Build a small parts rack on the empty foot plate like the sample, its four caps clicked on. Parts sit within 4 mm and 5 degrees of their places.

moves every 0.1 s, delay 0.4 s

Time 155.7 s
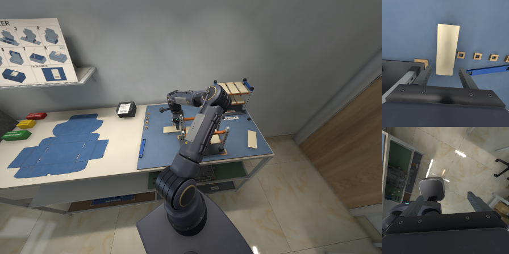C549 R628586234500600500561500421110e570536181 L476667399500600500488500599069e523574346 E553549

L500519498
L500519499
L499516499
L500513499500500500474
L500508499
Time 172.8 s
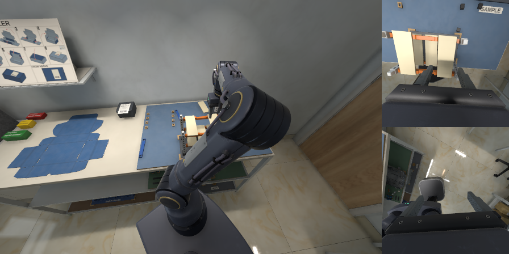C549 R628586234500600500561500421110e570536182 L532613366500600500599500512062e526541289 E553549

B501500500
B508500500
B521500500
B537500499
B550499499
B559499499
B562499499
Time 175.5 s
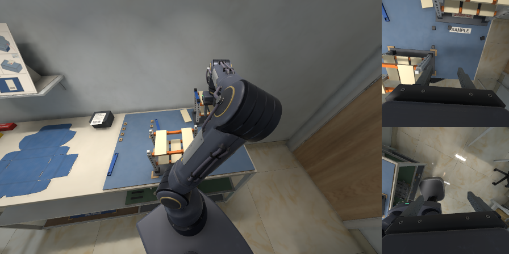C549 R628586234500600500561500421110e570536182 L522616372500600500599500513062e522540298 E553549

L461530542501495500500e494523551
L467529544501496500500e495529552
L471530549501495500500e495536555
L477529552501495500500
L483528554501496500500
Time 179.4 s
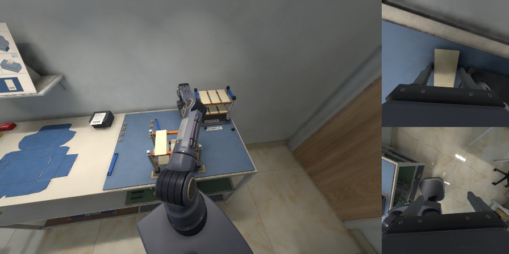C549 R628586234500600500561500421110e570536181 L487677438500600500595500532055e503600363 E553549

hold
L498488498
L495475498
L489461497
L485454496
L488444493
L494439488e502468489
L498440477500501500500
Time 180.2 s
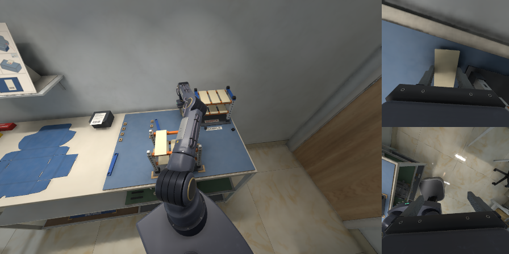C549 R628586234500600500561500421110e570536181 L486671437500600500595500532053e503595362 E553549

L499446465500502500500
L498455453500503500500
L498464444499504500500
L497473438499505500500e513449452
L497479435499505500500e508452448
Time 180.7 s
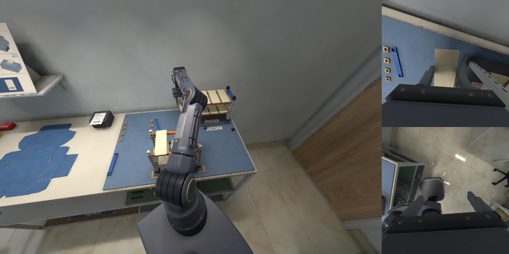C549 R628586234500600500561500421110e570536181 L482646433500600500595500532053e503581357 E553549

L497483437499504501500e502457447
L497485440499504501500e495462448
L497487444499504500500e492468450
L497488449499504500500e491475454
L497488453500503501500e495481456
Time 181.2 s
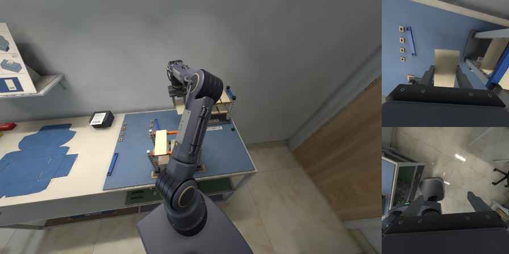C549 R628586234500600500561500421110e570536182 L481628402501600501597499525053e510549329 E553549

L498488454500503501500e503486457
L498488453500503500500e511491459
L497489450499503500500
L496491446499503501500
L497493443
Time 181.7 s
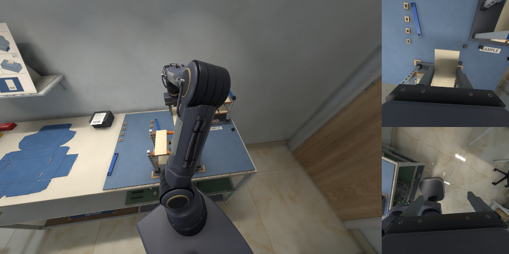C549 R628586234500600500561500421110e571536182 L480622376500600501598500519053e507536305 E553549

L498500451500501500500
L498509464500501500500
L497517481
L498519494
L499512500
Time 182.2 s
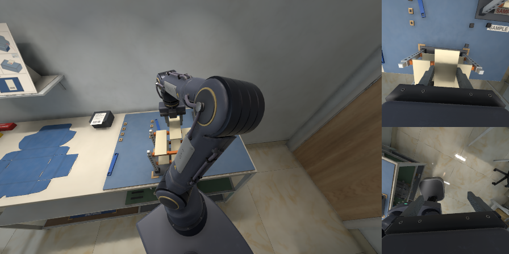C549 R628586234500600500561500421110e570536182 L479618350500600500599500514053e518537284 E553549

L499505500
hold
hold
hold
hold
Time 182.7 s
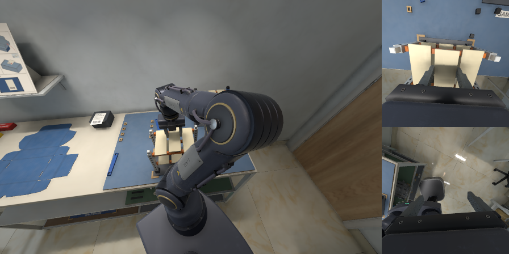C549 R628586234500600500561500421110e571536182 L479625343500600500599500513053e519537283 E553549

hold
L498500500
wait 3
L499502500
L499505501500500501500
L499507500
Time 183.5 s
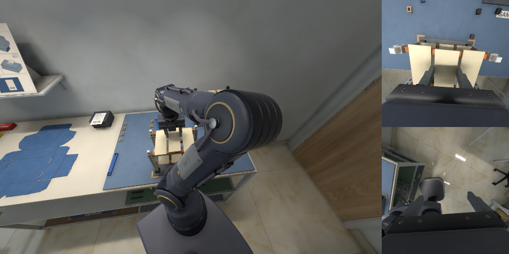C549 R628586234500600500561500421110e570536182 L479625343500600500599500513053e519537283 E553549

L499506500
L499505499
L499505499
L499504499
L499503500
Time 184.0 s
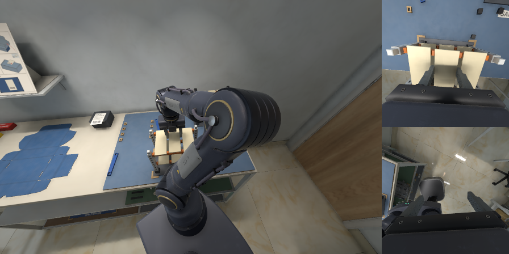C549 R628586234500600500561500421110e570536182 L479628344499600500599501513053e518537285 E553549

hold
hold
L499501499500500500510
L499501499500500500503
hold
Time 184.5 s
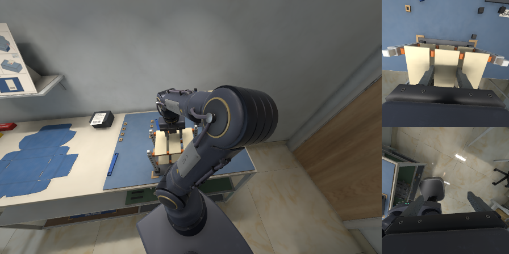C549 R628586234500600500561500421110e570536182 L479630344499600500599501513053e518537285 E553549

L499501500
hold
hold
hold
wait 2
L499490499
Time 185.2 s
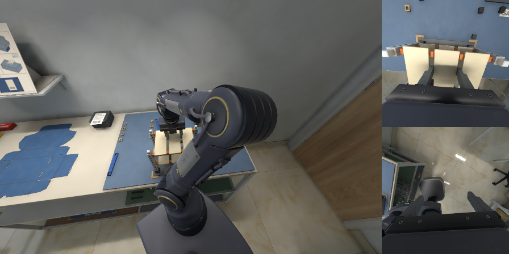C549 R628586234500600500561500421110e570536182 L479630344499600500599501513056e518537286 E553549

L499480499
L498471499
L496469499500500500479
L490473498
L484480497
L479489497e498499508
L476496497e508504521
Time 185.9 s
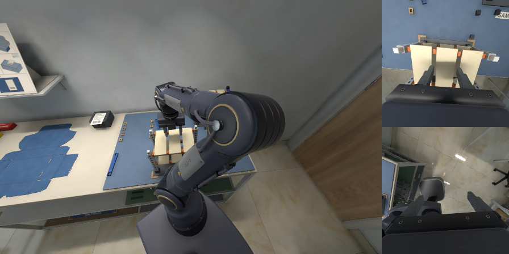C549 R628586234500600500561500421110e570536182 L478620344499600500599501513056e520538282 E553549

L472503496e514508533
L466508494500501500500e507507538
L456516493e487500537
L446522492500502500500e470495537
L441527491e462497543
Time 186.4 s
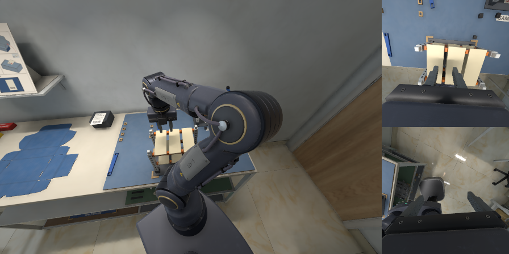C549 R628586234500600500561500421110e570536182 L468615342499600500599500513035e523539289 E553549

L441528491500501500500e459501545
L441529491500501500500e450500537
L441529491e436495517
L441528491501502501500e423491494
L441528491501502501500
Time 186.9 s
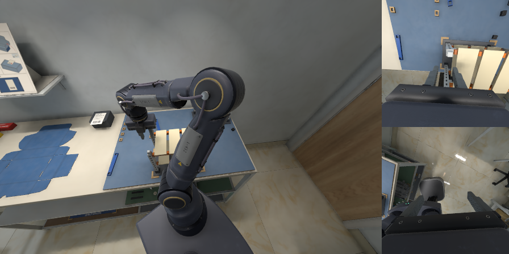C549 R628586234500600500561500421110e571536182 L442626338500600500599500511035e509538310 E553549

L441528491
L442529492500501501500e410511457
L444532493501502501500e419522465
L447536494e427530471
L454540495e437535478
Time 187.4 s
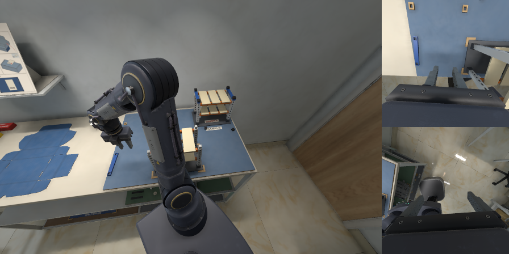C549 R628586234500600500561500421110e571536182 L413641333501600500600499509035e469536305 E553549

L461542496e445538482
L475538498e461531490
L488528499
L497516500
hold
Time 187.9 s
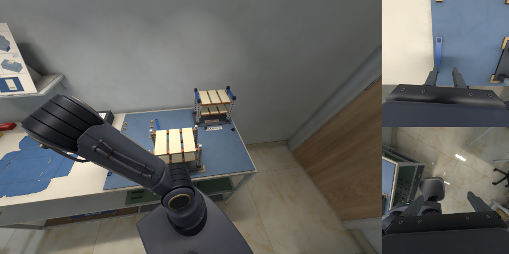C549 R628586234500600500561500421110e571536182 L388660330501600500600499507035e433551290 E553549

hold
hold
hold
hold
hold
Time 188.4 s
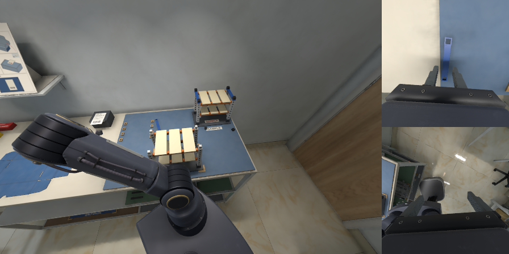C549 R628586234500600500561500421110e571536182 L385668329500600500600500507035e427557289 E553549

L501499500
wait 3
L501506499499501500500e495506498
L501513499e490511495
L501518499
L501519499
L501517499
L501513499500500500465
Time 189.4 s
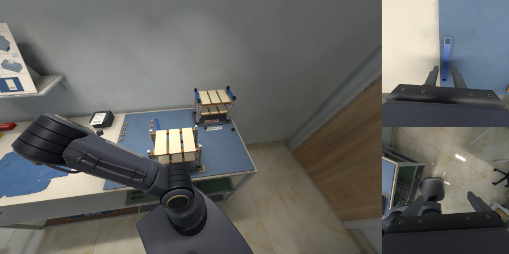C549 R628585234500600500561500421110e571536182 L385670329500600499600500506035e425558288 E553549

L500507499
L500503499
L500500500
hold
hold
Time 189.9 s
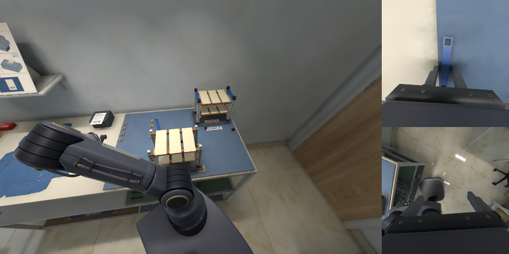C549 R628585234500600500561500421110e571536182 L385677329500600499600500506035e422562288 E553549

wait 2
L500487500
L500472500
L501455499
L502445499
L506439500500503500500
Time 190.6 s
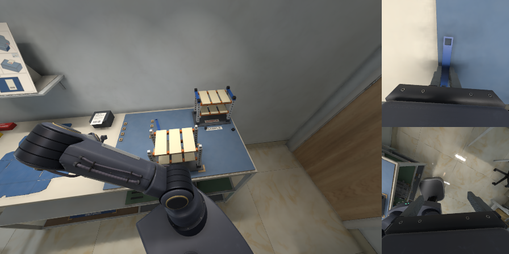C549 R628585234500600500561500421110e571536182 L385677329500600500600500506018e422562288 E553549

L511438501500509499500e536470500
L520441502499518499500e541470502
L529446504500526499500
L535459504500531500500
L536470504500532499500
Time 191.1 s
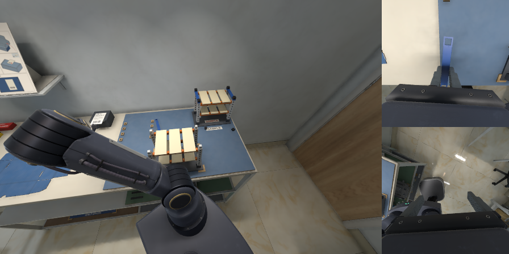C549 R628586234500600500561500421110e571536182 L387649329500600499600500501018e436548286 E553549

L535479504499531499500
L532486504500528499500
L531490503500527499500
L533491503500527499500
L537491504500530499500
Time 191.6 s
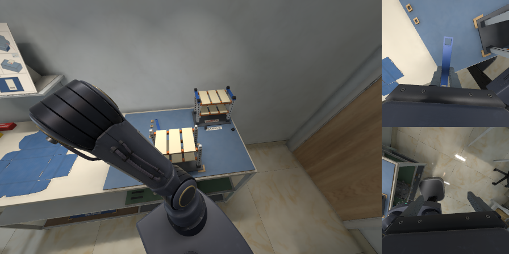C549 R628586234500600500561500421110e571536182 L403629332500600499588500452018e457536287 E553549

L541491505501533499500
L543491505501534499500
L543492505500533500500
L544492506500535500500
L544492506500535499500
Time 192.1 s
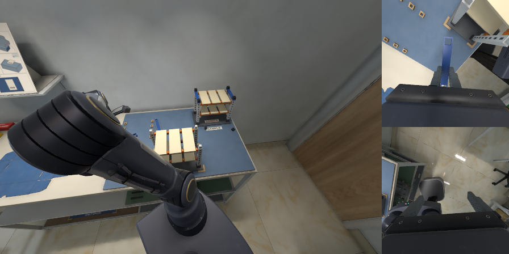C549 R628586234500600500561500421110e571536182 L421625334500600499552499414018e459536273 E553549

L543492505500534499500
L543492505500534499500
L544492505500535499500
L544492505500535499500
L543492505500534499500
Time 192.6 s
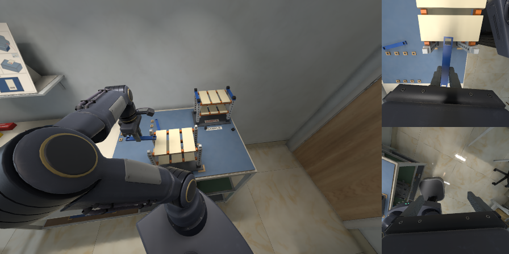C549 R628586234500600500561500421110e571536182 L443621337500600499494499400018e453540263 E553549

L543492505500533499500
L544492506500534499500
L543492506500534499500
L544491506500534499500
L547491505500533500500
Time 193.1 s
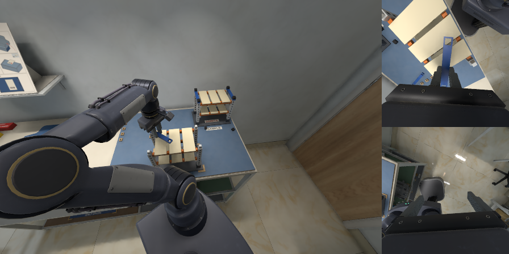C549 R628586234500600500561500421110e571536182 L466617340500600500437500422018e446543266 E553549

L555493506500531500500
L559496507500525499500
L553502506500516499500
L542509505500508499500
L523515502
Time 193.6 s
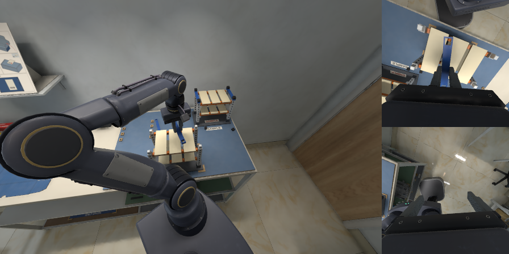C549 R628586234500600500561500421110e571536182 L487613342499600500406499466018e444543277 E553549

L508518500
L500512499
hold
L499500500
hold
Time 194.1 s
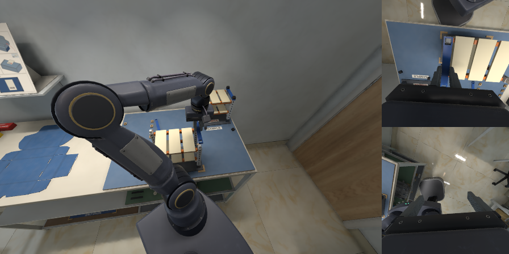C549 R628586234500600500561500421110e570536182 L508618345500600499401500487018e454538293 E553549

L499500499
L498502498500501500500
L498505497
L498506498
L499506499
L499506499
L499506499
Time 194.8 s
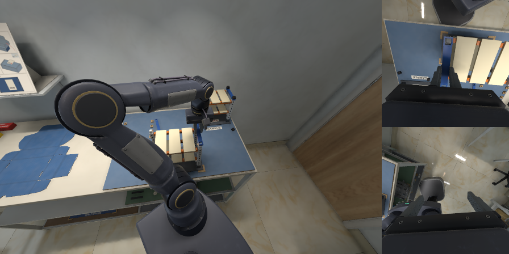C549 R628586234500600500561500421110e571536182 L508620345500600499401500487018e454538293 E553549

L499507500
L499507500
L499507499
L499506499
L499504499
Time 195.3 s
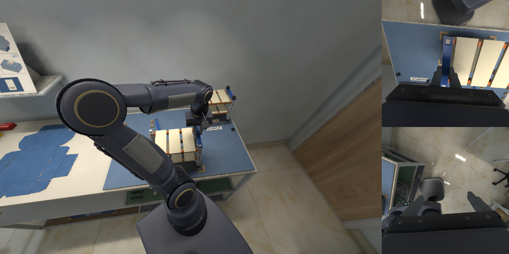C549 R628586234500600500561500421110e571536182 L508623344500600499401500487018e455538293 E553549

L499502499
hold
hold
L499502499500500500513
hold
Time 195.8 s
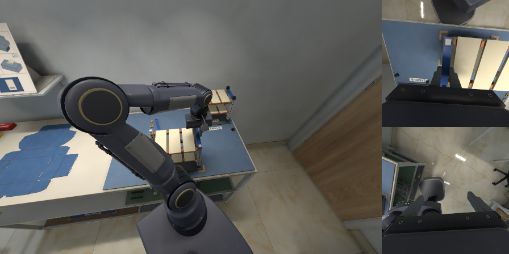C549 R628586234500600500561500421110e571536182 L507626345500600500401500487018e456538294 E553549

hold
hold
hold
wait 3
L500486500
L499475501
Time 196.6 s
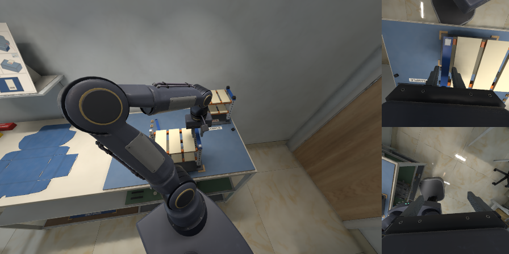C549 R628586234500600500561500421110e571536182 L507626344500600500401500487031e456538294 E553549

L491473508500498500500
L481482516500495500504
L472493523500486500500
L468501527500476500500
L469505526500469500500
L474506522500467501500
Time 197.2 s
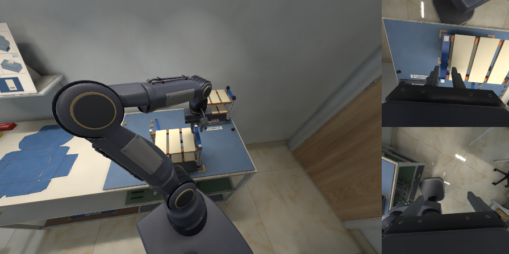C549 R628586234500600500561500421110e571536182 L504617348500600500401500484031e453538292 E553549

L477506519500466501500
L478506519500465500500
L478506518501466500500
L478506518501466500500
L479506518500466500500
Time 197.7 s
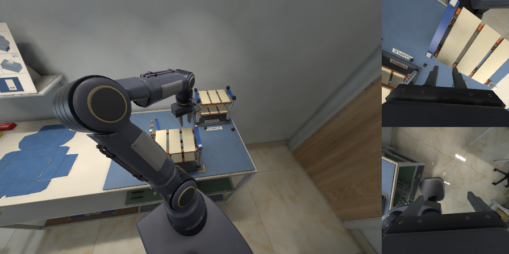C549 R628586234500600500561500421110e571536182 L490619360500600499422500437035e458537293 E553549

L478506518500466500500
L478506518500466501500
L479506517500466501500
L479506518500466500500
L478506518501466500500
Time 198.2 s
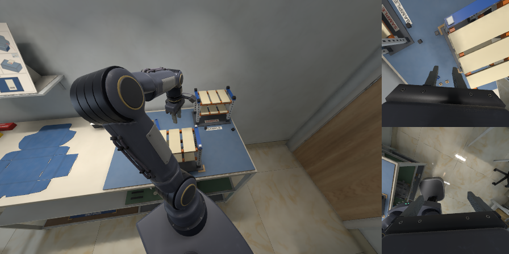C549 R628586234500600500561500421110e571536182 L479623370500600500473500404035e464535299 E553549

L478506518501466500500
L478507518501465500500
L479506517500467500500
L479506517500467501500
L479507518500465501500
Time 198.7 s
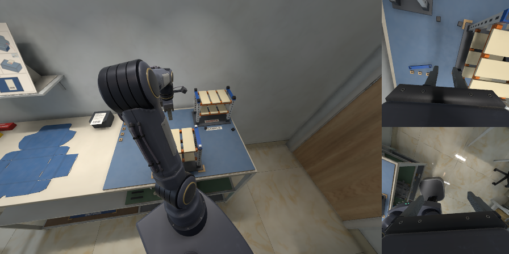C549 R628586234500600500561500421110e571536182 L468626379500600500534500406035e471536308 E553549

L479508517500466500500
L479509517500466500500
L479510516501466500500
L480512516501466500500
L480514516501466500500
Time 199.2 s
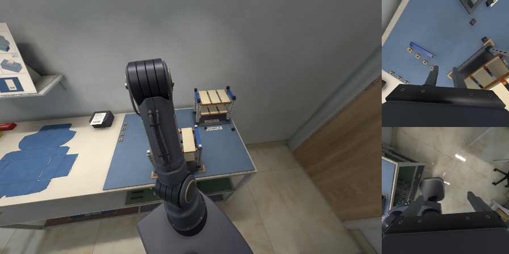C549 R628586234500600500561500421110e571536182 L457630389500600499582500442035e477540320 E553549

L481517516500466501500
L481522515500466501500
L480531515501469500500
L480539515501475500500
L484548513501484500500
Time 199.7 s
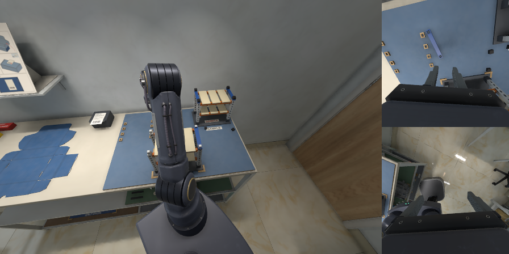C549 R628586234500600500561500421110e571536182 L447637397500600499600500499035e480548333 E553549

L489553509500493500500
L494545504
L497531500
L499514499
hold
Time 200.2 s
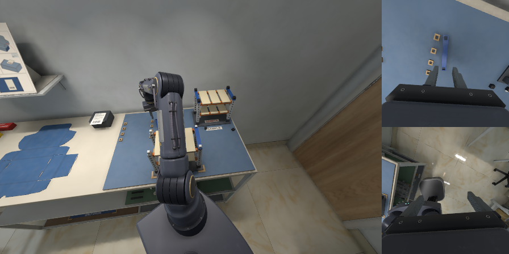C549 R628586234500600500561500421110e571536181 L439659405500600499593500536035e479564348 E553549

hold
hold
hold
L500499498
L499498497
hold
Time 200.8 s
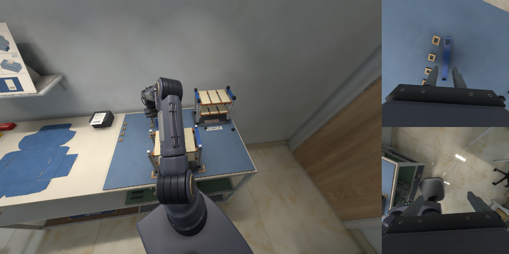C549 R628586234500600500561500421110e571536181 L438667405500600499593500536035e478568352 E553549

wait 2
L501506499
L501513499501499500500
L501518498
L500518498
L499516499
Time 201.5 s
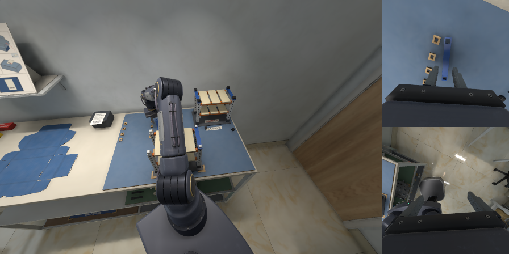C549 R628586234500600500561500421110e571536181 L438667405500600500593500536035e478568352 E553549

L499513499500500500465
L500507499
L500503499
hold
hold
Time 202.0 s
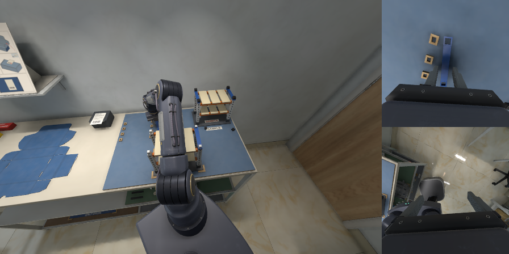C549 R628586234500600500561500421110e571536181 L438676405500600500593500536035e477573354 E553549

hold
hold
hold
hold
L500487499
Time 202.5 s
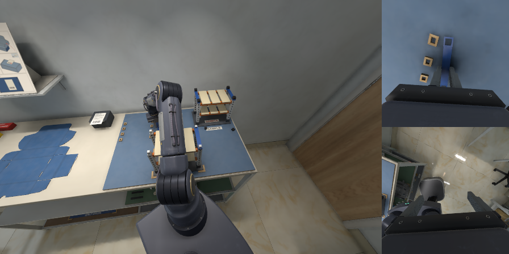C549 R628586234500600500561500421110e571536181 L438678405500600500593500536018e477573355 E553549

L499474497
L497462491
L494458481500501500500
L490457470500502500500
L486457460500503499500
L484460453500504499500
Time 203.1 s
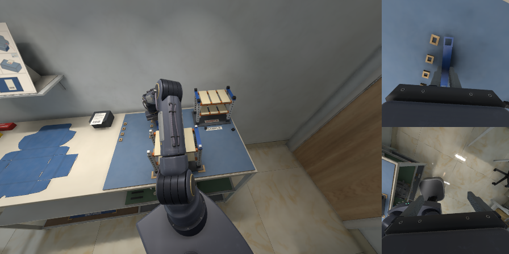C549 R628586234500600500561500421110e571536181 L438669403500600500593500536018e478568351 E553549

L485462451500505500500
L489464451499505500500
L492463450499505500500
L498462450499506500500
L505462451500506500500
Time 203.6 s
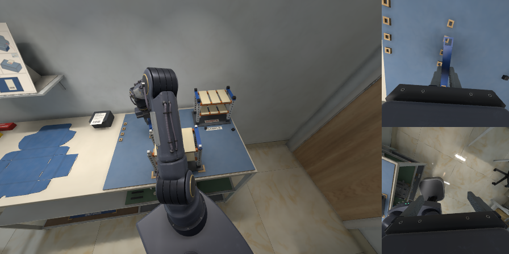C549 R628586234500600500561500421110e571536182 L432649384500600501595500531018e475549333 E553549

L512461451500505500500
L518463454500505500500
L524463455499505500500
L528464457499505500500
L531468459499504500500
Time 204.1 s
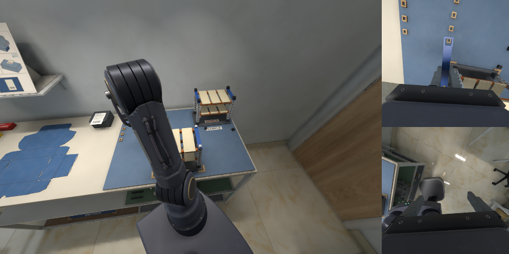C549 R628586234500600500561500421110e571536182 L432630360500600501598500522018e468535300 E553549

L531475461499503500500
L525490468
L517504478
L509514489
L504517497
